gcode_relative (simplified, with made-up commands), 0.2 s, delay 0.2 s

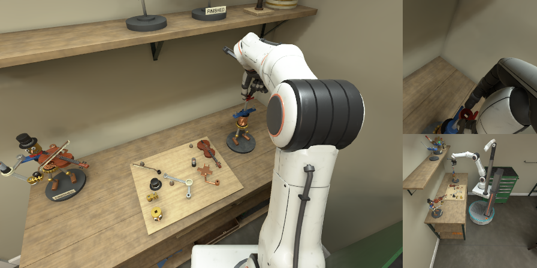R 767 -68 322, 11 10 -99, 63 -78 -1, 10, tips 21 45 177, 22 89 178, 9 63 90, -15 60 80, -31 59 73. Base. Head 0 45. Camera 23 156 803, 71 0 -71, 0 -100 0

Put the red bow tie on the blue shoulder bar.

G91 G1 X0.0 Y0.3 Z-4.7 A0.0 B0.0 C0.0 S0.0
